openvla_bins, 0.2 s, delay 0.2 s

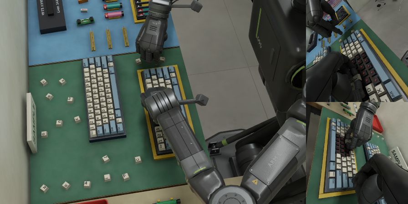R 10 -123 1361, 1 58 82, -35 77 -54, 0, tips 21 44 80, 17 48 124, 6 44 74, -10 41 66, -23 39 60. L 24 36 1310, 1 58 82, 17 80 -57, 5, tips 18 -31 107, 18 -60 108, 6 -44 72, -10 -40 64, -22 -40 58. Base. Camera 1115, -1 -58 -82

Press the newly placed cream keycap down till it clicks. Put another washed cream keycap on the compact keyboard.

128 128 128 128 128 128 0 128 128 128 128 128 128 128 128 128 128 128 128 128 128 128 128 128 128 128 128 128 18 128 130 128 128 126 128 128 128 128 128 128 128 128 128 128 128 128 128
